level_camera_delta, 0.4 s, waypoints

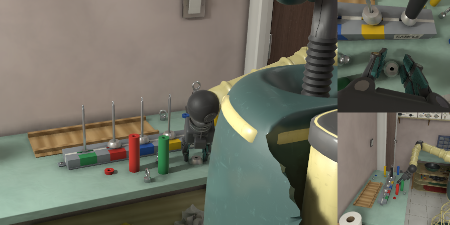R 94 680 1348, -3 85 53, 100 0 5, 44. Base. Camera 709, 1 38 92, 100 -2 0

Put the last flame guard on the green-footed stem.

R500487501500500500492 B500500500
